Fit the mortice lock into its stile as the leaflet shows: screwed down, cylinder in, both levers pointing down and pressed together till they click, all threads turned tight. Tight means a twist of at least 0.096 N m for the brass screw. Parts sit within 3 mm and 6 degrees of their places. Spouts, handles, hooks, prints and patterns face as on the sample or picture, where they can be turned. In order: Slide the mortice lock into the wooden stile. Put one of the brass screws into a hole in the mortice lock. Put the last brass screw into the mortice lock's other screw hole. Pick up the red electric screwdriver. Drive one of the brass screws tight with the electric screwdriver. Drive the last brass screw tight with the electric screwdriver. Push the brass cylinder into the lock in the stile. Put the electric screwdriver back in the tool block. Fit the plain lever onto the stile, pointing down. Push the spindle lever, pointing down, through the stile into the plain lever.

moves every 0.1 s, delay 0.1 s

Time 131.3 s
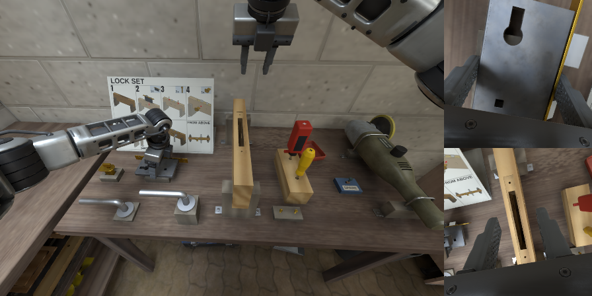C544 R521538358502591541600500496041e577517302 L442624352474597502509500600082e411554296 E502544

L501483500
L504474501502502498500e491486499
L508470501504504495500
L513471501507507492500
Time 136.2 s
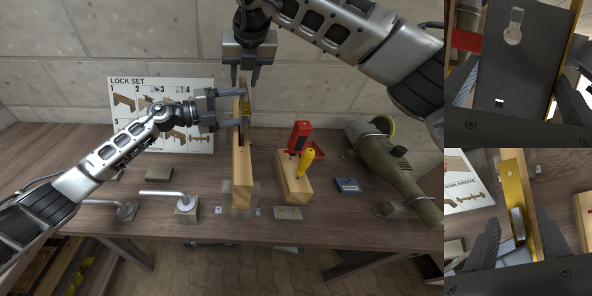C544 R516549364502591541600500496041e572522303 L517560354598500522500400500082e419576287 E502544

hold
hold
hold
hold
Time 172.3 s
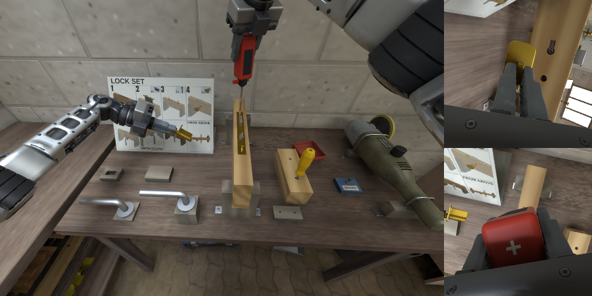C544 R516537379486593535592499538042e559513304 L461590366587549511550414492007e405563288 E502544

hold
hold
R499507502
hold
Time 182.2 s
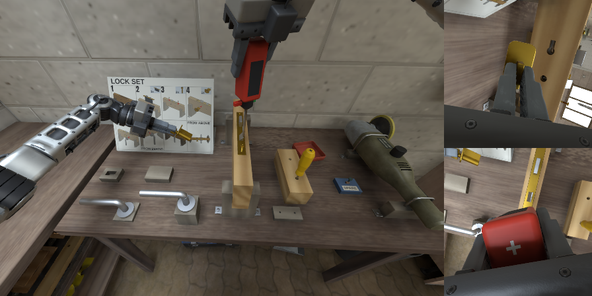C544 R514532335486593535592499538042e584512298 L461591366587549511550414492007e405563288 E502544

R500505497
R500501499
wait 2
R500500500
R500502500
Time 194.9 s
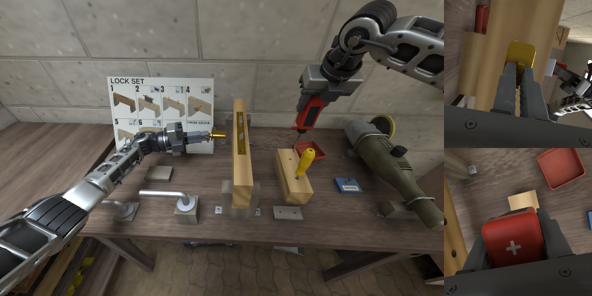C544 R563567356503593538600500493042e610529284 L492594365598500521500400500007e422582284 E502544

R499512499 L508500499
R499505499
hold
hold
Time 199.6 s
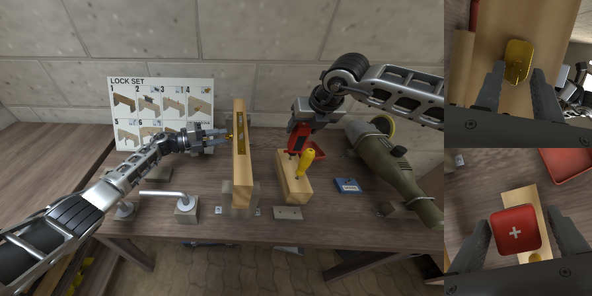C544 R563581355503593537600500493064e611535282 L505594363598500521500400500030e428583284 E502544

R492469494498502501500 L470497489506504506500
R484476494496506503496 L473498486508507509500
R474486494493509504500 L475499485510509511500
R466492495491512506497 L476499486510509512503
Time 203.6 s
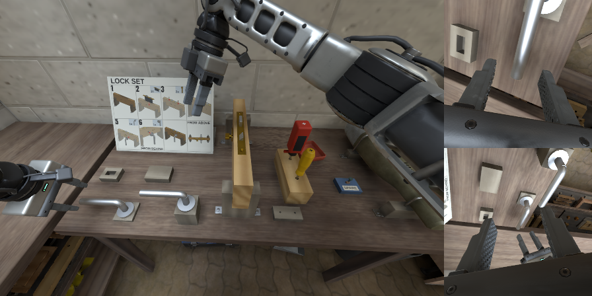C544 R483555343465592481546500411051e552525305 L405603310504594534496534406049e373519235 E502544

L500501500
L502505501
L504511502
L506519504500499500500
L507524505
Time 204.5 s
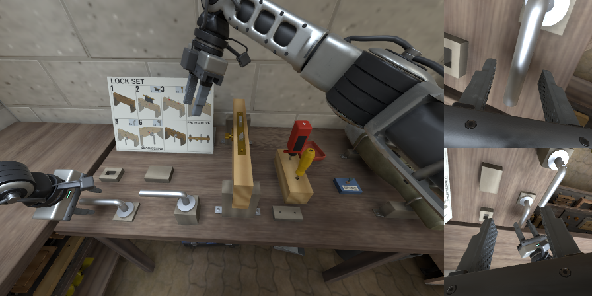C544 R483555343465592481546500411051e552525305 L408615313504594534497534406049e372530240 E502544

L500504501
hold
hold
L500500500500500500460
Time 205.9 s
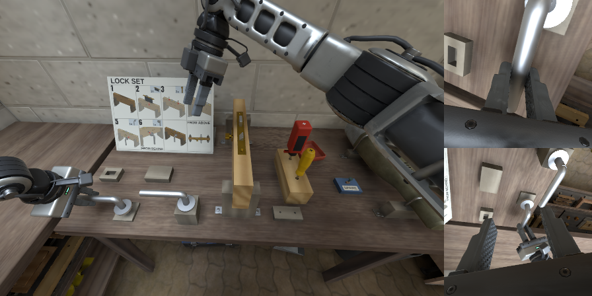C544 R483555343465592481546500411051e552525305 L408611314504594534497534406017e372529240 E502544

L513475510501497493500
L521482517502495489500
L528488522503493485500
L531490524504493484500
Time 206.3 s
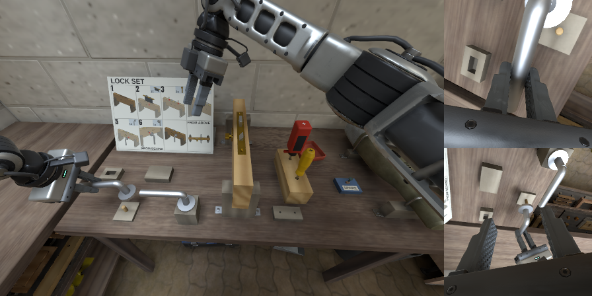C544 R482555343465592481546500411051e552525305 L415601319514592537507536407017e372528239 E502544

L531489525504493484500
L531489524504493484500
L531489523504493483500
L531489521504493483500
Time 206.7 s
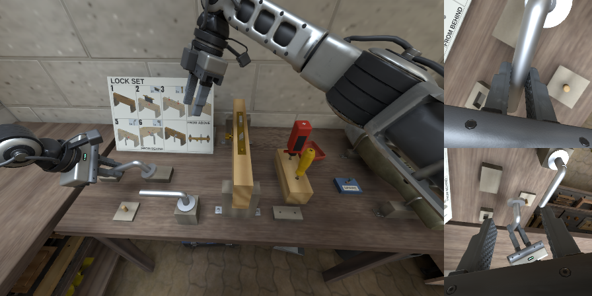C544 R482555343465592481546500411051e552525305 L430596330533583545528537411017e373539246 E502544

L532489519504493484500
L533489515504492484500
L534489512504492484500
L535489507504493483500
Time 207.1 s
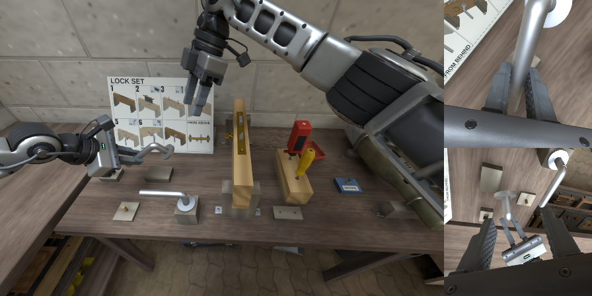C544 R482555343465592481546500411051e552525305 L444592337545571554546533418017e375546251 E502544

L536488504504493483500
L537488501504493484500e506516507
L537488500504493484500
L536489499503493484500
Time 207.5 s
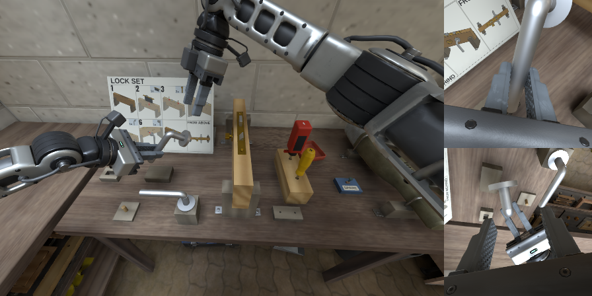C544 R483555343465592481546500411051e552525305 L458587338554557562560526424017e377551253 E502544

L532490498503494486500
L524493499502496490500
L515495499502497493500
L507498500501498496500
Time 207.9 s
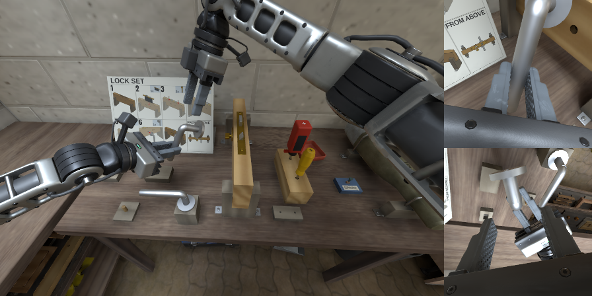C544 R482555343465592481546500411051e552525305 L471583338558544568570516430017e383564255 E502544

hold
hold
hold
R498506499
R495512497501499500500
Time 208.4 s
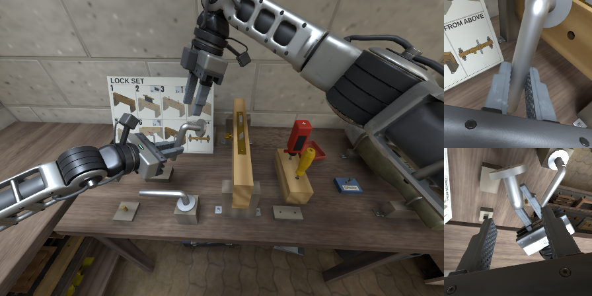C544 R482555342465592482546500411051e552526305 L471583338558543569570516431017e383565255 E502544

R492521496
R490527495501499499500
R489528495
R490524495
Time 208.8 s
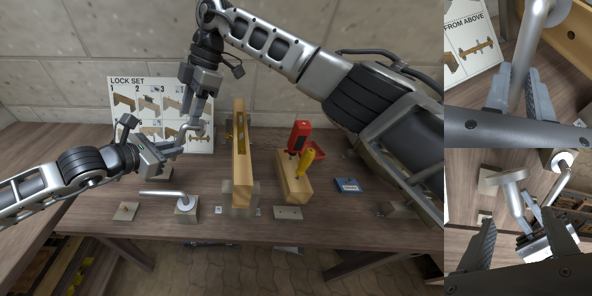C544 R479564341466592482547500412051e551531305 L471583338558543569570516431017e383565255 E502544

R493517496
R496511497
R498505499
hold
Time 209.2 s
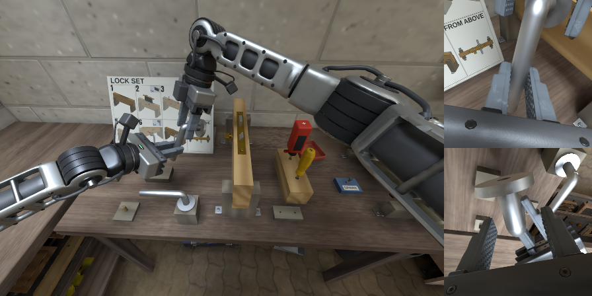C544 R476571339466592482547500412051e551534305 L471583338558543569570516431017e383565255 E502544

R500500500
R500500500500500500460
R500500500500500500460
R500500500500500500461
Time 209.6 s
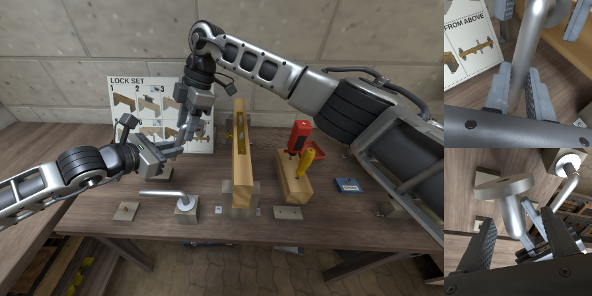C544 R476571339466592482547500412024e550534305 L471583338558543569570516431017e383565255 E502544

hold
hold
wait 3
L500499500500500500540
L500499500500500500540
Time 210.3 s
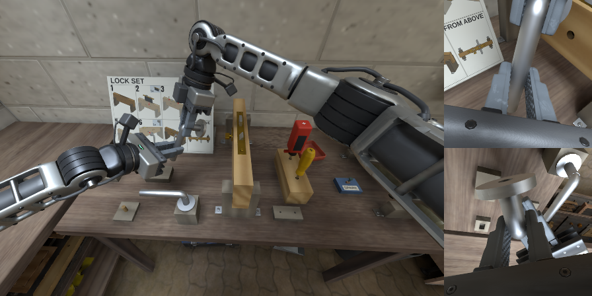C544 R476571339466592483547501412018e550534305 L471583338558543569570516431026e383565255 E502544

L500500500500500500534
hold
hold
hold
L499499499
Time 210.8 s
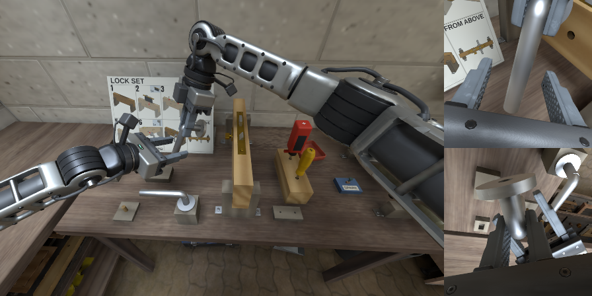C544 R476571339466592482547500412018e550534305 L471583338558543569570516431057e383565255 E502544

L498498497
R502496501 L495496494
R505491502 L492494490
R510485503501498500500 L490493488
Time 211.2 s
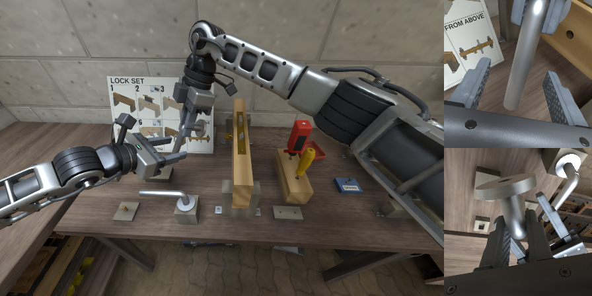C544 R477570340466592482547500412018e551533305 L470582336558543569570516431060e381562253 E502544

R516479503502495500500 L491494487499501502500
R520477501504491500500 L494496488498502504497
R522480497506487499500 L497498490497504506500
R523483494507484499500 L501502491495505508500
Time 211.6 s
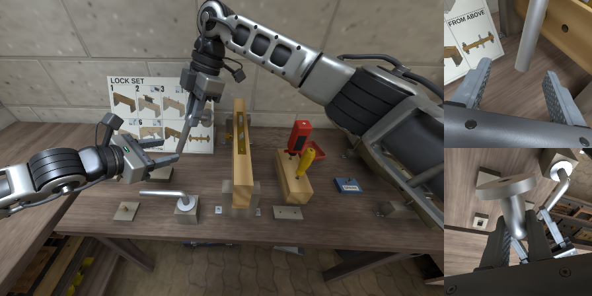C544 R484562340468593483555504417018e556529306 L466579331558547567568517429057e377555250 E502544

R523483493507482499500 L503504492494506510500
R523483493507482499500 L505505492494507511500
R522482493508483499500 L505505492494508512500
R522483493508483499500 L505505492494508512496
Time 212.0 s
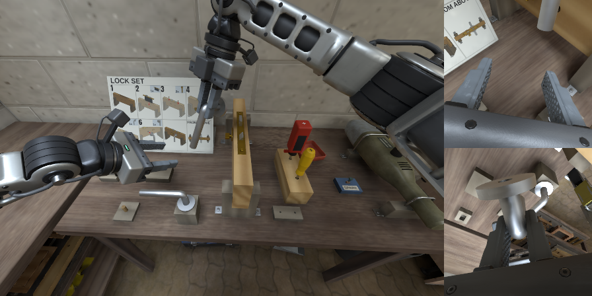C544 R493555337473595486575512435018e565525305 L468581327556560557558520421057e379555256 E502544

R522483494508482499500 L504505492493507512500
R523484494507482499500e519488496 L504505492493507512500
R523486495507483499500e523483493 L504504492494507512500
R523490496507483499500e521484493 L504505492494507512497
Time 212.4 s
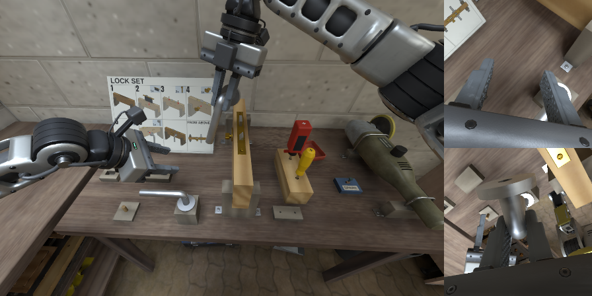C544 R503548335477597491589517458018e573520303 L470584324549575545545522413053e383557264 E502544

R523494497506482498500 L504505492494507511500
R523497500506482498500e517494494 L504505493494507511500
R523500501506482498500e518492493 L503505492494507512500
R523504502506482498500e518495493 L503505492493507512500
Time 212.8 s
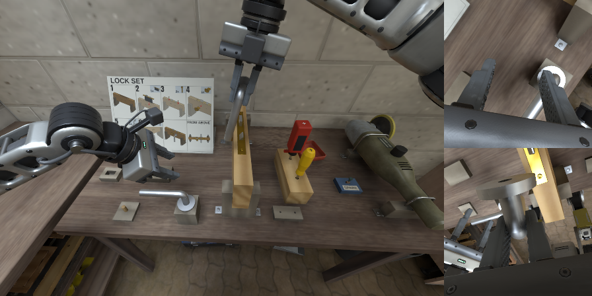C544 R513545334481598495597518485018e581517300 L471585320540586533532521408050e388558273 E502544

R523507503506482497500 L503505492493507511500
R523509504506483497500 L503506492494507511500
R524509505505483497500 L503506492494508512500
R524508505505482497500 L504505492494507512500
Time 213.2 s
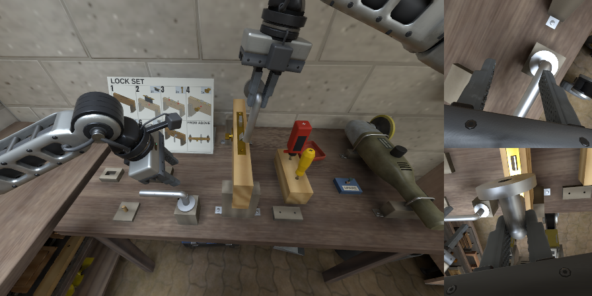C544 R523549335486599500598514512018e588518297 L472588317527594521519516403050e395559281 E502544

R523509505506482497500 L503505492494507512500
R522510504506482497500 L503505492494507511500e516494518
R520512504505482497500 L503505493494507511500e515488519
R517514504504482498500 L503504493494507511500e515485519
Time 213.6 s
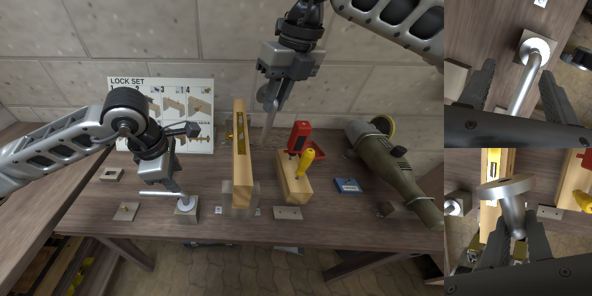C544 R533553337490599505592507539018e595521295 L474590314512599510506509401050e402556289 E502544

R514518505503481498500 L502504493494507511500e515485517
R511521504502481498500 L502503494495506509500e513486514
R507524504502481499500 L501503496496504506500e510488510
R505527504502481499500 L500502498498502504500
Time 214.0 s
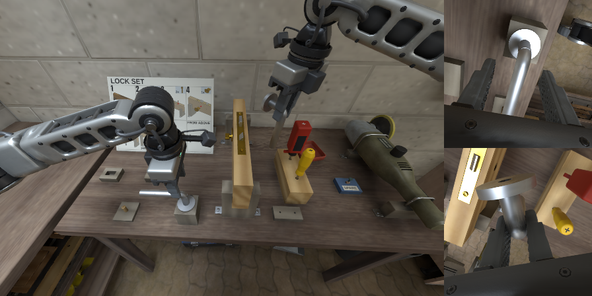C544 R538561339491599506578503563018e599526293 L475592311498600501496501400050e407550295 E502544

R503528504501481499500 L500500499
R501529504500481499500
R500530504500481499500
R500531504500481498500
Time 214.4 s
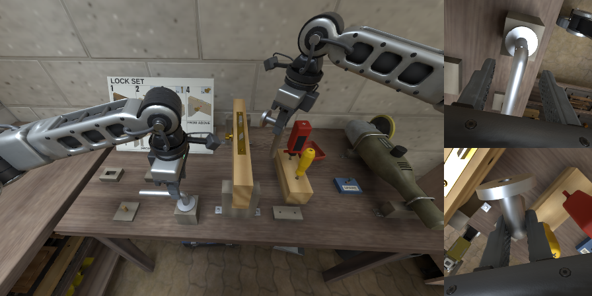C544 R539573341491599505557501582018e599532293 L475592311495600500495500400050e408550296 E502544

R500531503500481499500
R501531504500481499500
R502531504500481499500
R501529504501482499500
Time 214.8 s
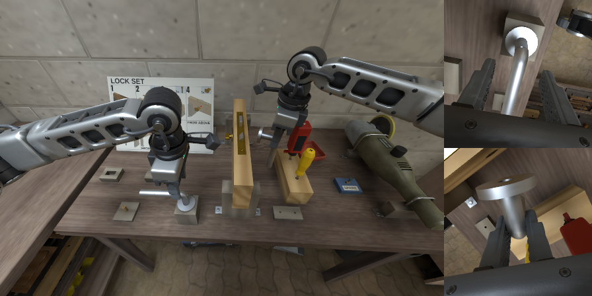C544 R540587342492600502531501595018e597537293 L475592311495600500495500400050e408550296 E502544

R501528503501482499500
R500524502500485499500
R500517502500490499500
R500509501500494500500
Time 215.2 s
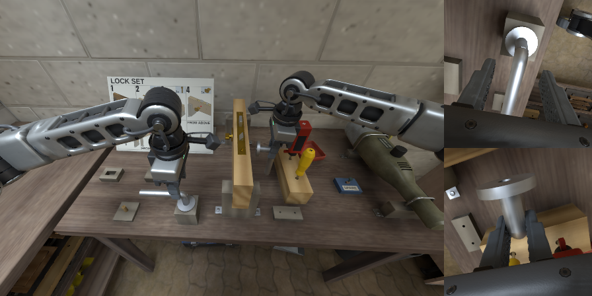C544 R540598344493600501508500600018e596542294 L475592311495600500495500400050e408550296 E502544

hold
hold
hold
R500500500 L500506499e498496500
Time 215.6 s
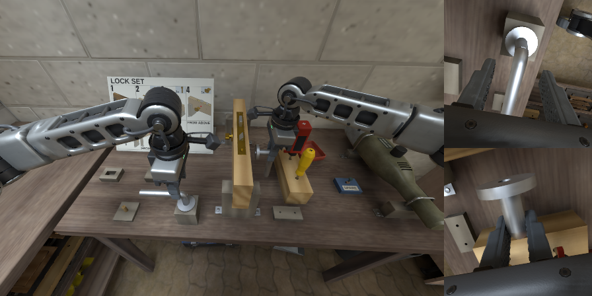C544 R540600344493600500504500600018e596542294 L475592311495600500495500400050e408550296 E502544

L501513499e497494500
L501520499e496501498
L500525498e497509496
L500525498
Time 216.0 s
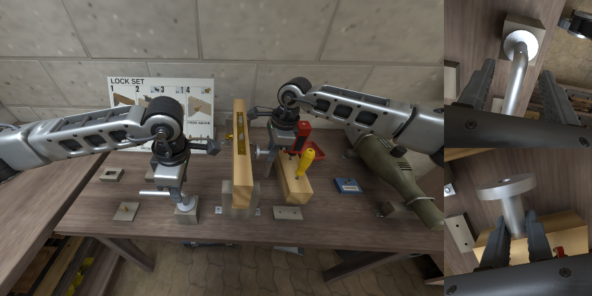C544 R540600344493600501505500600018e596542294 L475598310495600500495500400050e407551295 E502544

L500520500
L500514500
L499509500
L499505500
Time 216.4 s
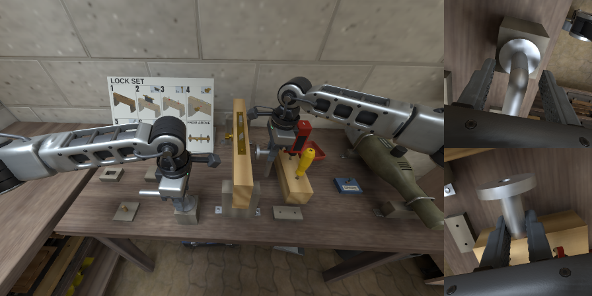C544 R540600344493600500505500600018e596542294 L475606310495600500495500400050e407553294 E502544

hold
hold
L500499500500500500460
L500499500500500500460
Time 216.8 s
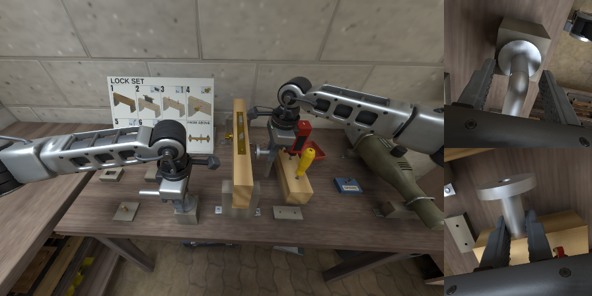C544 R540600344493600501505500600018e596542294 L475607310495600500495500400050e407554294 E502544

L500500500500500500462
L500500500
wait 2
L500494500
L500486500
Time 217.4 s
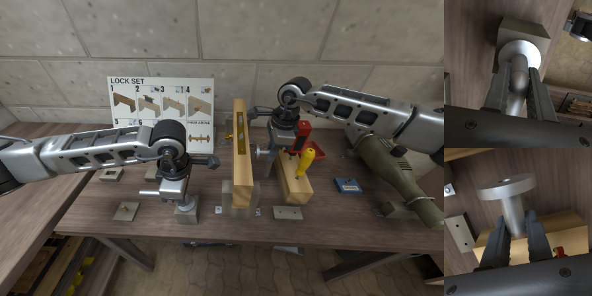C544 R540600344493600500505500600018e596542294 L475607310495600500495500400018e407553294 E502544

L500474500
L501464500
L500458500e500477507
L500459501500500499500e498470506
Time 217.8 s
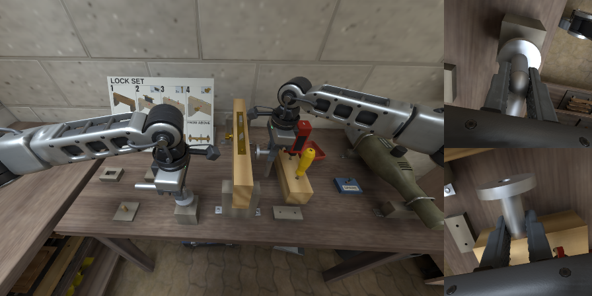C544 R540600344493600500505500600018e596542294 L475594310495600500495500400018e407546296 E502544

L501470505500500494500e491477499
L502484511499500489500
L502496516499500484500
L503502518499500482500
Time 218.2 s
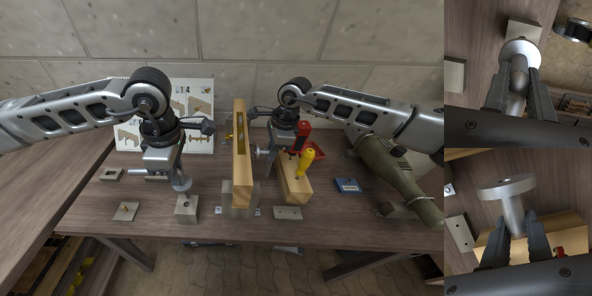C544 R540600344493600501505500600018e596542294 L475584313507600500495500400018e402542294 E502544

L503503518499500481500e484516483
L502503519499499481500
L502503519499499481500
L502502519500500481500
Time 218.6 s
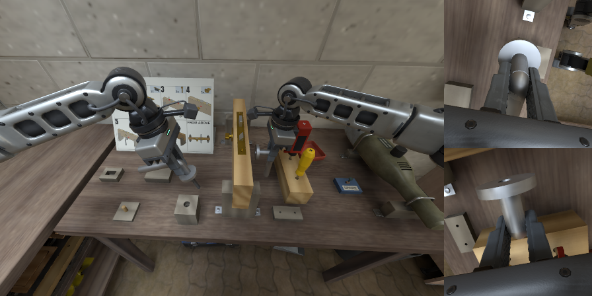C544 R540600344493600500505500600018e596542294 L476585321534594498495500400018e395548286 E502544

L503502518500500481500
L503503517499500481500
L504504517499500481500
L504504516499500481500
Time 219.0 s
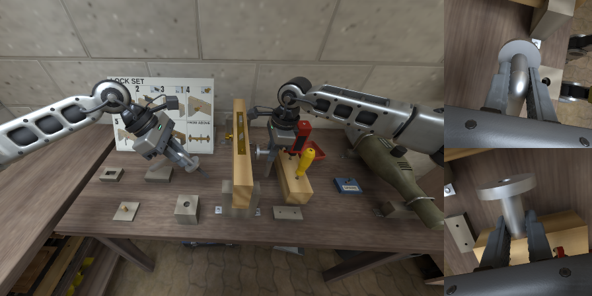C544 R540600344493600501505500600018e596542294 L477586328556582497495500400018e393551282 E502544

L505505515499500481500
L506506514499500481500
L507507514500499481500
L508508513500499481500
